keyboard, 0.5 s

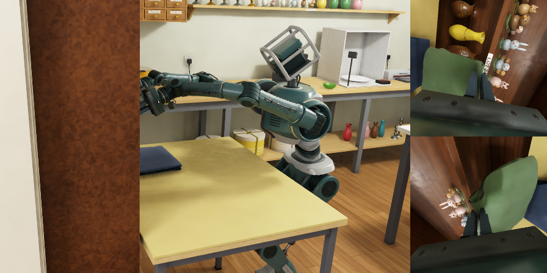R -341 487 1883, -67 40 -63, 37 91 20, 7. L -262 487 1714, -79 42 -45, -37 -91 -20, 8. Base. Camera 1554, 2 32 95, 100 -5 0

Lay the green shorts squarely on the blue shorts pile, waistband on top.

R> d15 f37 w8 x3 L> d16 f37 w8 x4
